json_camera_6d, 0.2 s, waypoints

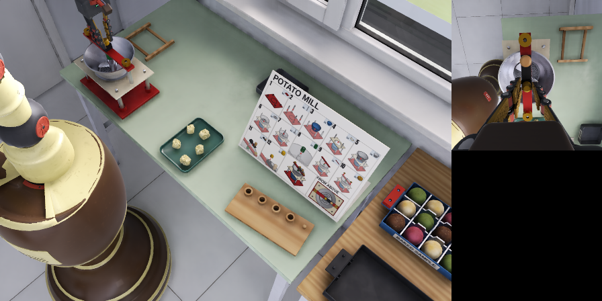R -403 -372 1416, -1 54 84, 69 -61 39, 26. Base. Camera 1254, 0 -53 -85
{"arm": {"position": [-0.403, -0.372, 1.416], "rotation": [-0.724, -0.584, 0.367, 0.690, -0.609, 0.391], "gripper": 0.026}, "base": [0.000, 0.000, 0.000]}

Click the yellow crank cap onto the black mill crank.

{"arm": {"position": [-0.403, -0.372, 1.416], "rotation": [-0.724, -0.584, 0.367, 0.690, -0.610, 0.390], "gripper": 0.032}, "base": [0.000, 0.000, 0.000]}
